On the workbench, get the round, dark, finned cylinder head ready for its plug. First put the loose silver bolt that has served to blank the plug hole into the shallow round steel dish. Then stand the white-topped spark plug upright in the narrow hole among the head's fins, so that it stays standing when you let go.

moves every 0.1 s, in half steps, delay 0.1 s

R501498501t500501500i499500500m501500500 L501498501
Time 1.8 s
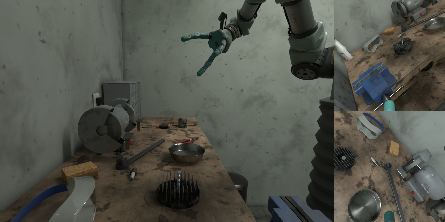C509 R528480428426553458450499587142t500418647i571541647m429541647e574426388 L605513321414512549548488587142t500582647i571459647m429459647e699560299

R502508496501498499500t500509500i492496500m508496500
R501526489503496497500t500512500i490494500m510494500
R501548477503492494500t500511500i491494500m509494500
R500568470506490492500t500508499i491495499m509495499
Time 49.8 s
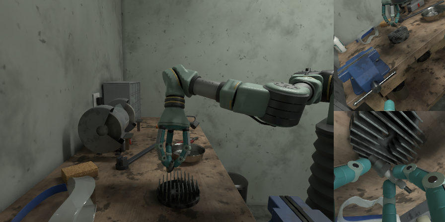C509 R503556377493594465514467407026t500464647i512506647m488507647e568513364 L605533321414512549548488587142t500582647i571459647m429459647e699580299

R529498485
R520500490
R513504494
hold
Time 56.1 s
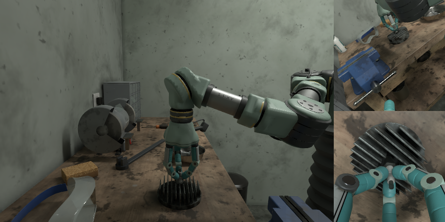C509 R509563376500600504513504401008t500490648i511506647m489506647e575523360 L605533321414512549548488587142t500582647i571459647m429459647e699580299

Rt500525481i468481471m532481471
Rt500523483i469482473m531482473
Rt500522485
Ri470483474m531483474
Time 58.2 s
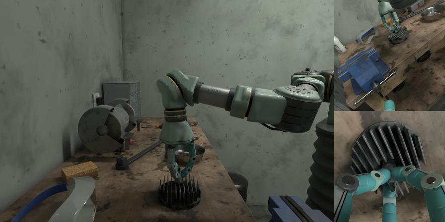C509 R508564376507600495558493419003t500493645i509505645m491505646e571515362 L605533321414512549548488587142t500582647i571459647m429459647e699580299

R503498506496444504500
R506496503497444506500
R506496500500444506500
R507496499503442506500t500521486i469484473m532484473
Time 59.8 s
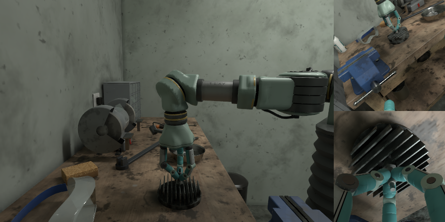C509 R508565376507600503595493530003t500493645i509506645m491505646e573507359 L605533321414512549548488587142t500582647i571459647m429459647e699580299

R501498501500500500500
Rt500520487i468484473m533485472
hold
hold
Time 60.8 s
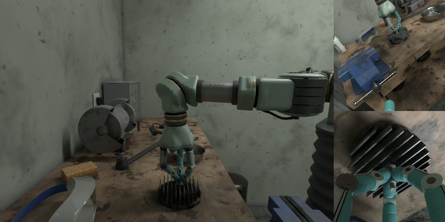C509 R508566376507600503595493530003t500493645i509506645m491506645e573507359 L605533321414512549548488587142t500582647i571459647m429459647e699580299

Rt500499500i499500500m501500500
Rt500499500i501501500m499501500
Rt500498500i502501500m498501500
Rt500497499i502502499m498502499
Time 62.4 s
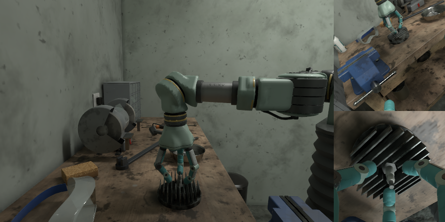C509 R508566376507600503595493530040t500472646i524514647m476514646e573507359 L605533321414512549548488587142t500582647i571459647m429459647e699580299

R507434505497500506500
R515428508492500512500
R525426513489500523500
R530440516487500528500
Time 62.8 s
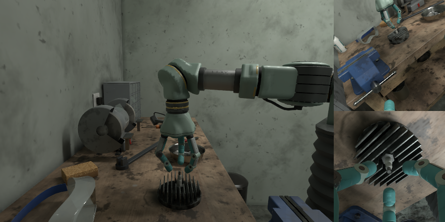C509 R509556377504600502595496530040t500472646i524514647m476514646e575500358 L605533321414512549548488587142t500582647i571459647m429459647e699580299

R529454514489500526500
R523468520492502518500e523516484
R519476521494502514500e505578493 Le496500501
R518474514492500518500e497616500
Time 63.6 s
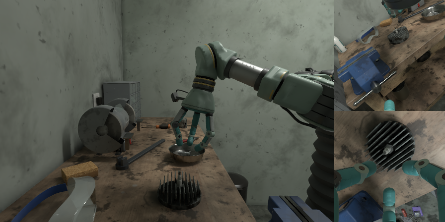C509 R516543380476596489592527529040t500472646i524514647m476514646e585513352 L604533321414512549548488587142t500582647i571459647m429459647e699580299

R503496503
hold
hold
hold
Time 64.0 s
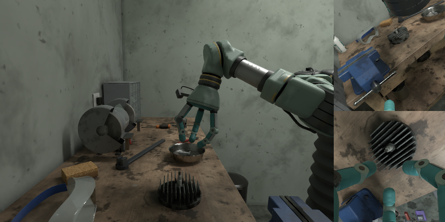C509 R517541380472595487591531529040t500472646i524514647m476514646e585515352 L605533321414512549548488587142t500582647i571459647m429459647e699580299

hold
hold
hold
hold
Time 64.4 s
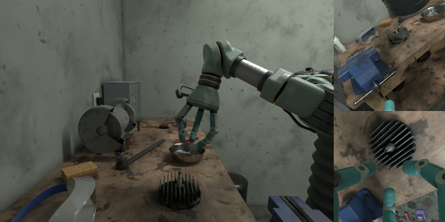C509 R517541380472595487591531529040t500472646i524514647m476514646e585515352 L605533321414512549548488587142t500582647i571459647m429459647e699580299

hold
hold
hold
hold
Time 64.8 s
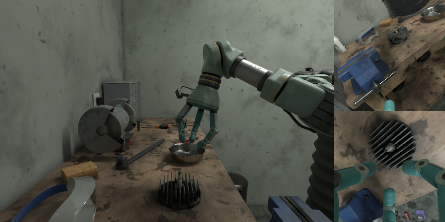C509 R517541380472595487591531529040t500472646i524514647m476514646e585515352 L605533321414512549548488587142t500582647i571459647m429459647e699580299

done
